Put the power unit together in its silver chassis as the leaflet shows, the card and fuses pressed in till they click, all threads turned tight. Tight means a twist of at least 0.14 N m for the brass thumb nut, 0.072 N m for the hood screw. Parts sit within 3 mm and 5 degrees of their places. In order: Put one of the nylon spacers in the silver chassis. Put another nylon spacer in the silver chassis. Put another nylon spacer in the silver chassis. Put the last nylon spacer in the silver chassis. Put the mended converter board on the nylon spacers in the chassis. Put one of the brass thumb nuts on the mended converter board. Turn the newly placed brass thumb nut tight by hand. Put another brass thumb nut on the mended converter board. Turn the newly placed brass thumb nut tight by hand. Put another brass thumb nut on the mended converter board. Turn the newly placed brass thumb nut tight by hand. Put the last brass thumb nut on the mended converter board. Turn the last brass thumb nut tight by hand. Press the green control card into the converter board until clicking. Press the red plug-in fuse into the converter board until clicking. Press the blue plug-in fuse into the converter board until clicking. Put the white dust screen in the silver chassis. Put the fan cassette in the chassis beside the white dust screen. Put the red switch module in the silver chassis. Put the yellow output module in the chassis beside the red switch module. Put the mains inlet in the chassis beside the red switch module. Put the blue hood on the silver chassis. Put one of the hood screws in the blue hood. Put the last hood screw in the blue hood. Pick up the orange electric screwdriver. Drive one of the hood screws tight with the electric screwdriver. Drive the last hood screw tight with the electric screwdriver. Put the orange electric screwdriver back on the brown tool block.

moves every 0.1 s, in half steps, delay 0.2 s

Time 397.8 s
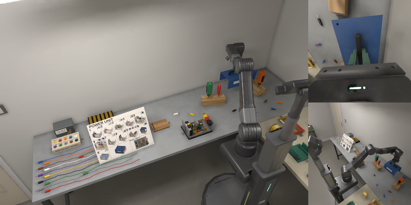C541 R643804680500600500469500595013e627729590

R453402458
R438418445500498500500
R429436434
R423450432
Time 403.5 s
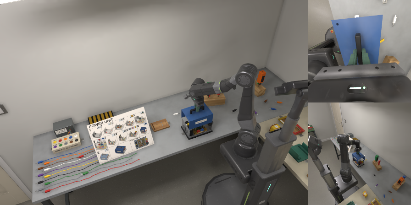C541 R551809574500600500466500594013e607697523

hold
hold
R502498500
R502502500
R502502498
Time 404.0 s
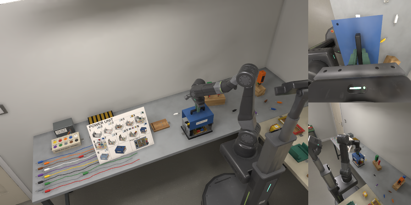C541 R552809573501600500466500594013e608697522

R502502498
hold
R502502500
R502506500
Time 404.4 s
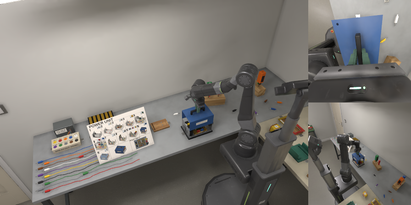C541 R552810573501600500466500594013e607697522

R502508500
R502504498
hold
R502498498
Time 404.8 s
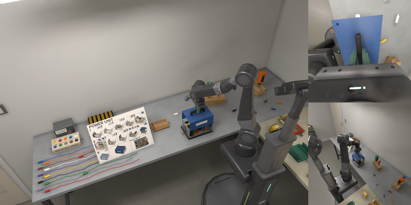C541 R552812573501600500466500594013e606697523

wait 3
R502506500
R502518500
R500534498
R500544498
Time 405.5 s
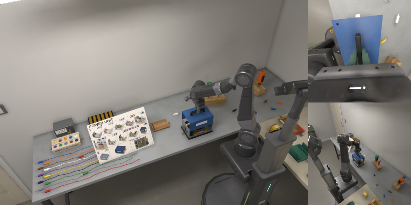C541 R552813573500600501466500594013e606697523

R502550498
R502550500
R502542500
R502534500
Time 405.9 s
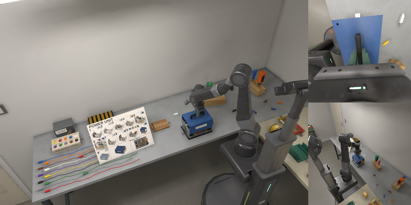C541 R552823573501600500466500594014e600699527

R502522498
R502514498
hold
R502500500
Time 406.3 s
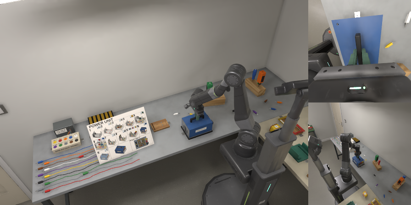C541 R552831573501600500466500594013e594702530

hold
hold
hold
R502496498
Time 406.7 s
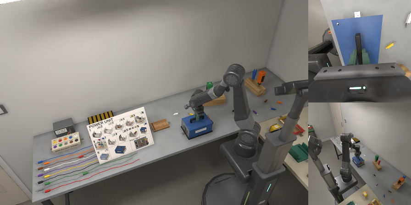C541 R552832573500600500466500594013e593702531

R502494500
R504494500
hold
R504498500
R502500500
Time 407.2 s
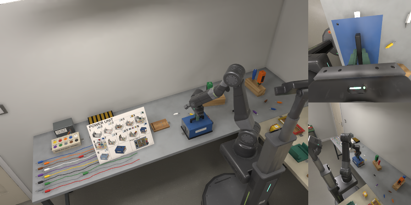C541 R552832573501600500466500594013e593702530

hold
hold
hold
R502500498502500500516
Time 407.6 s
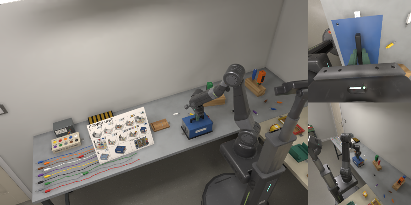C541 R552832573500600500466500594013e593702531

hold
hold
hold
hold
R502498500
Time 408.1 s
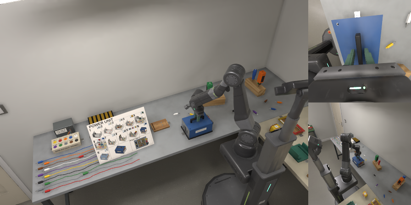C541 R552832573500600500466500594029e593702531

R502494500
R502488500
R502480500
R502470500
R502470500
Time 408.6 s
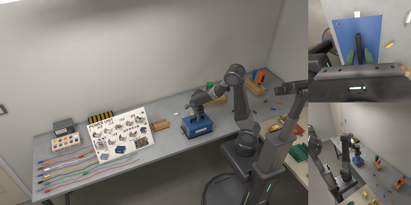C541 R552831573500600501466499594029e594702530

R502478500
R500488500
hold
hold
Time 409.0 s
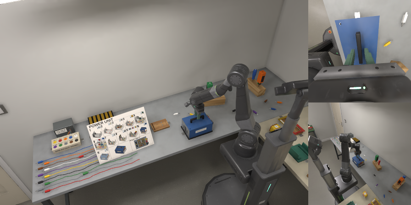C541 R552826573500600501466499594029e598700528

hold
hold
hold
R502500500
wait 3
R500488500498500500492
R496478500498498500500
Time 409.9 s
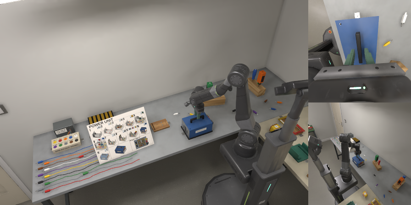C541 R552825573500600501466499594029e598700528

R482472503500490500500
R461476507500482500500
R437490511500468500500
R415506515500458500500
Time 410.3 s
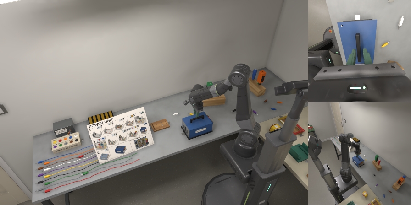C541 R549821573501600500462500592021e599700527

R394522520500450500500
R384534521500444502500
R380548523500442502500
R380554521500442502500
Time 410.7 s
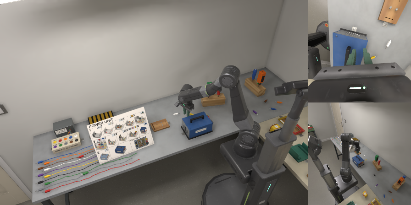C541 R532822576501600500438500579021e587704531

R386558521500444502500
R392556520500446502500
R406550517500452502500
R421544514500460502500
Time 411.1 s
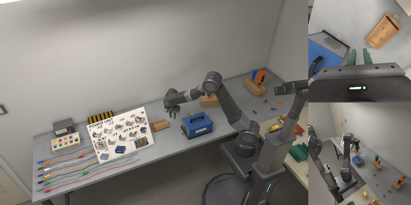C541 R504835582501600500409501542021e566718538

R443540510500472502500
R461538507500482502500
R482530503502490500500
R496520500
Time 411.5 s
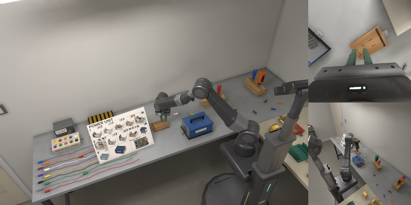C541 R488845584501600499401501517021e552731542

R502508498
R502502500500500502500
hold
hold
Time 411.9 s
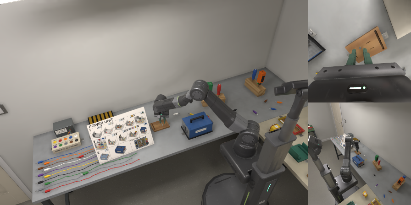C541 R487849585501600500401501514021e548735542

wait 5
R504496498
hold
hold
hold
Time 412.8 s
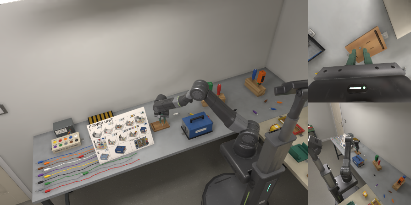C541 R487849585500600500401500513021e548735543

R502506498500500500496
R502514498
R502524500
R502530500
R502526500
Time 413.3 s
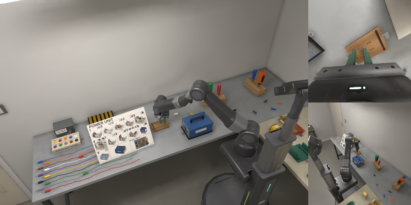C541 R487851585500600500401500513021e548736543

R502516498
R502506498
hold
hold
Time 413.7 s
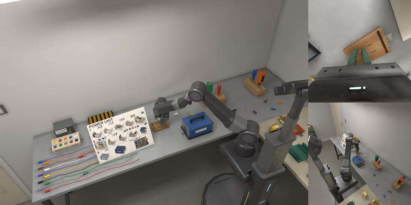C541 R487856585500600500401500513017e546739544

R502498500500500500482
hold
R502498498
hold
hold
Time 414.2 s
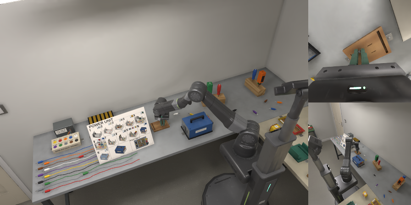C541 R487856585500600500401500513008e546739544

hold
R502490498
R502478498
R502458500
R504442498
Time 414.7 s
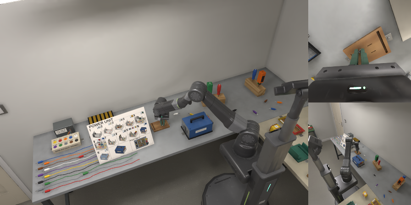C541 R486855585500600500401500513008e546739544

R513434493
R527440484
R549452470
R568460457500502500500
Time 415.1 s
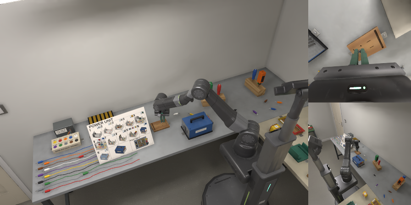C541 R488844584500600500401500513008e550733542

R584462446
R597462439500504500500
R603460436
R601460436
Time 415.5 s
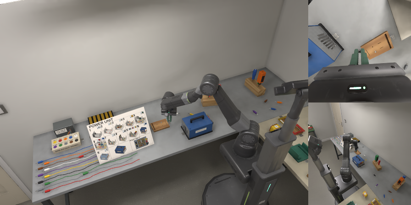C541 R503835575500600500401500515008e562720536

R595466441498502498500
R589474445
R576482452500502498500
R565490461500502500500
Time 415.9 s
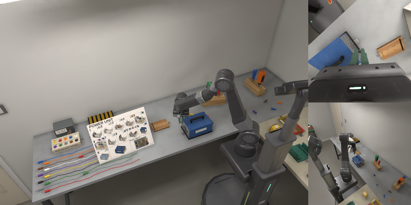C541 R523828562500600500401500516008e579707527

R548504472
R534516481
R517520489
R508516497500502500500
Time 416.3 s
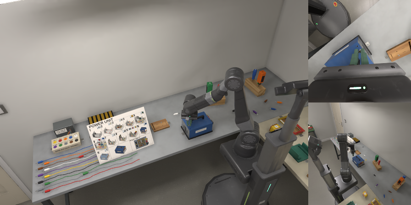C541 R535827554500600500402500517008e591701522

R502508500
hold
hold
hold
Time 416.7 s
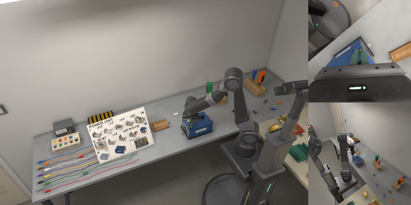C541 R537830553500600500402500518008e590702522

hold
hold
hold
hold
hold
R502500500
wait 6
R502500502499500492500
R502500502499500486500
R502500502499500484500
R502498500499500486500
hold
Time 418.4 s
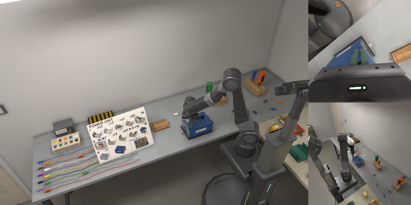C541 R537830553505600500402505518008e587703522

R502500500
hold
hold
hold
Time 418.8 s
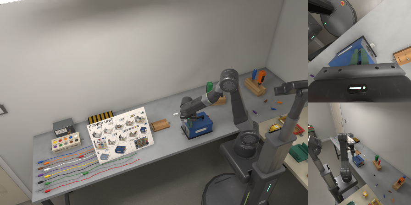C541 R537830553512599499402512518008e585704523

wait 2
R504502500
R504506500
R504510500
R502510500
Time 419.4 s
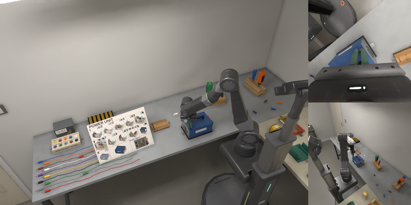C541 R537831553512599499402511518008e584704523

R502508500
R502506500
R504504500
R504504500
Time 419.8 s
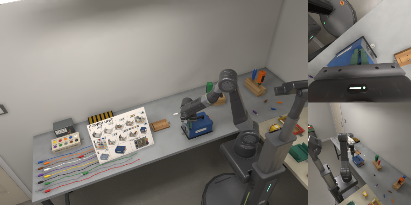C541 R537833553512599499402511518008e583705523

R502504500
R502506500
hold
hold
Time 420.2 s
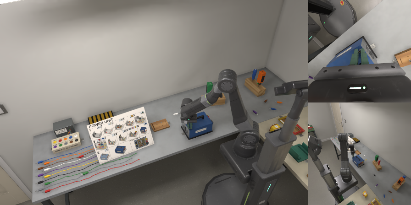C541 R537834553512599499402512518008e582705523

hold
R502502500
R502506500500504500500
R502506500500522500500
R502500500500542500500
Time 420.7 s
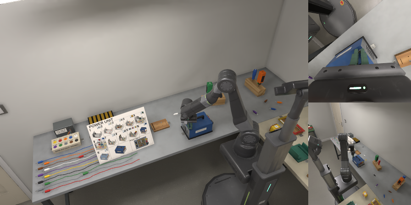C541 R537835553512599499402511518008e581705524

R502500500500558500500
R502502500500568500500
R502500500500572500500
R502500500500570500500
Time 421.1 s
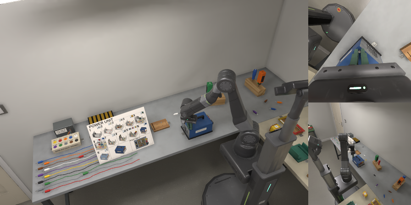C541 R537835553511599496411512544008e581706524

R502500500500558500500
R502500500500544500500
R502500500500524500500
hold
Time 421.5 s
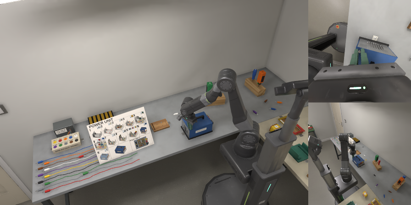C541 R537835553508599491442512581008e582705526

hold
R502500500500500500510
hold
hold
hold
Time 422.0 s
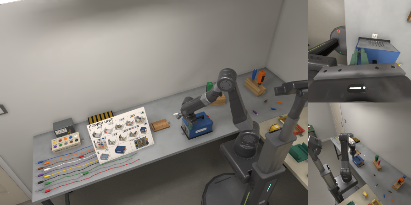C541 R537835553507599491451512586008e582705526

hold
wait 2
R502492500
R502482500
R502470500
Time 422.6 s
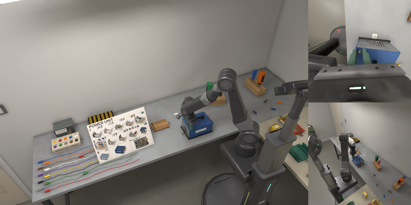C541 R537835553507599490451512586017e582705526

R502464500
R502468500
R504478500
hold
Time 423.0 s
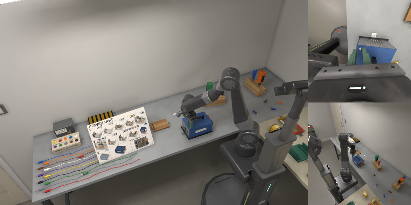C541 R537829553507599491451512586018e586703525

R502496500
hold
hold
R496500506502496502504
R485502511502492502500
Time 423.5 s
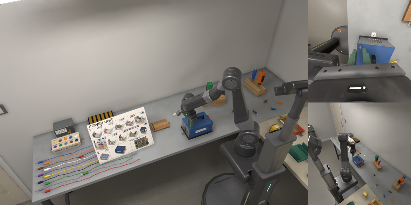C541 R537827553507599491451512586018e588703524

R470506522504484504500
R455508535508478507500
R440510545509470509500
R430514553511464511500
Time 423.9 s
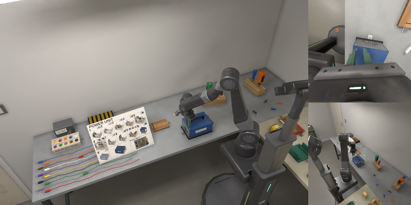C541 R534828556506600493445509583022e586704525

R421522558507460509500
R417526560504458504500
R413532563500456502500
R409534567500454500500
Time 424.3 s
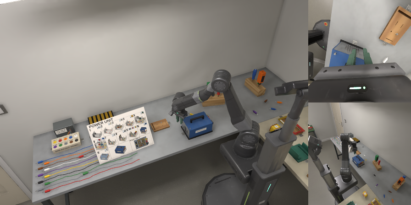C541 R517832568500600500423500564022e575709530

R411534565500454500500
R417532560500456502500
R428528551502462502500
R440524543502468502500
